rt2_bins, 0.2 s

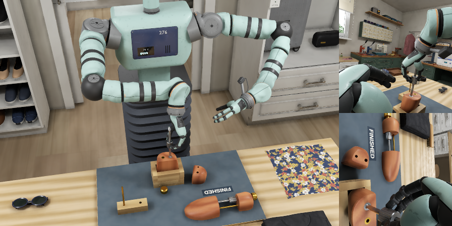R 424 1 202, -7 -49 -87, 86 41 -30, 16, tips 12 24 104, 21 53 105, 4 53 104. L 328 203 232, -21 -85 -48, -89 37 -28, 81, tips 13 10 103, 18 -89 104, 3 -89 105. Base. Camera 1423 -167 1153, -77 13 -62, 17 98 -1

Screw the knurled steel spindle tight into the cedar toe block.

0 129 128 128 131 127 46 252 128 128 128 128 128 128 128 128 128 128 128 128 128 128 128 0 128 128 128 128 128 128 128 128 128 128 128 128
